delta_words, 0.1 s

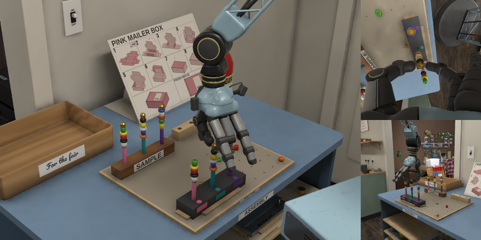R 97 747 1199, 5 100 -8, 51 -10 -86, 22, tips 0 -24 157, 30 118 162, 0 21 160, -30 116 164. Camera 919, 1 49 87, 100 -1 0

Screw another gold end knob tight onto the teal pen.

R left 1 down 1 ccw 1 open 1t500500500i500505496m500500500r500507494
